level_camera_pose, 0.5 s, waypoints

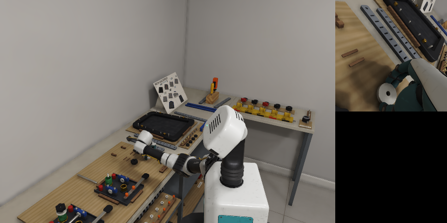R -112 946 1377, 1 100 0, 14 0 99, 37, tips 15 20 124, 24 71 125, 6 72 125, -10 40 64, -21 39 58. Base. Camera 1773, 1 42 91, 100 -2 0
R472736594501600500514500599037t500500500i500500500m500500500r500500500l500500500 B500500500

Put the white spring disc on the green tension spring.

R462728581500600500518500598021t501508499i500496499m500494499r500500496l500500496
